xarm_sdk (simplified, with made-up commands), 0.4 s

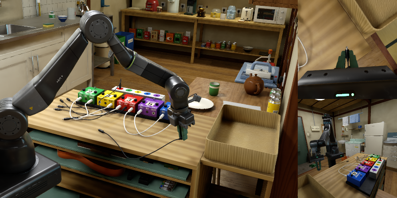R 554 -420 84, 24 -7 -97, -33 -95 -1, 11. Base. Camera -536 -970 720, 77 52 -37, 57 -82 5
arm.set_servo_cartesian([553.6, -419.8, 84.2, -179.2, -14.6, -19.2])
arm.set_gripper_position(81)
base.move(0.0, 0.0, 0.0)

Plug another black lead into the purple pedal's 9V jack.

arm.set_servo_cartesian([596.0, -356.8, 85.5, -179.5, -14.8, -9.1])
arm.set_gripper_position(0)
